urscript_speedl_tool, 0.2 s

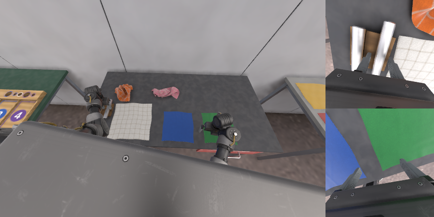R 324 748 237, 0 100 0, 98 0 -21, 110. L -463 777 456, 0 100 0, 100 0 -3, 48. Base. Head 12 60. Camera 1623, 0 87 50, 100 0 0

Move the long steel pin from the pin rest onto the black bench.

speedl(in_tool([0.000, 0.000, 0.000, 0.00, 0.00, 0.00]), a=5) # right
rq_move(0) # right
speedl(in_tool([0.000, 0.000, 0.040, 0.00, 0.00, 0.00]), a=5) # left
rq_move(144) # left
set_base([0.000, 0.000, 0.00])
set_head([0.00, 0.00])
